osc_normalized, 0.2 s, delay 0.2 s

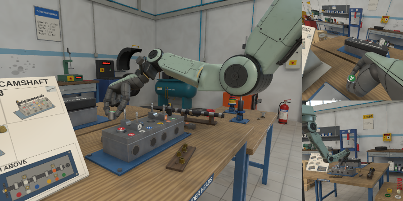R 677 239 976, -24 43 -87, 87 49 1, 13, tips 20 34 148, 20 79 150, 9 53 76, -14 51 68. Camera 11 483 1138, 84 -52 -17, -53 -85 -1

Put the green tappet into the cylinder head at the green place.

[-0.053, -0.250, 0.135, 0.009, -0.001, 0.075, 1.00, 0.000, 0.000, 0.000, 0.000, 0.000, 0.000, 0.000, 0.000, 0.000, 0.000, 0.000, 0.000]
